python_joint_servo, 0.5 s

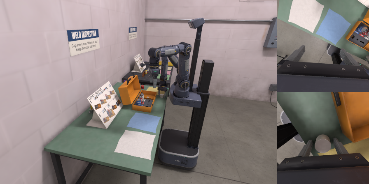R joints -45 59 -20 134 -24 -1 -15, 265 -72 18, 0 0 -100, 95 -32 0, 66. L joints 18 7 -32 70 -9 89 -29, 296 570 402, 0 0 -100, 36 -93 0, 110. Torso joints 569. Base. Camera 148 1643 804, 21 -89 -40, -97 -24 2
right.servo_j([-0.778, 1.030, -0.353, 2.345, -0.421, -0.017, -0.263])
right.gripper.move(0.066)
left.servo_j([0.320, 0.114, -0.553, 1.220, -0.165, 1.557, -0.511])
left.gripper.move(0.110)
torso.move(0.569)
base.move(0.000, 0.000, 0.000)

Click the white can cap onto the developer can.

right.servo_j([-0.778, 1.029, -0.350, 2.343, -0.420, -0.010, -0.263])
right.gripper.move(0.057)
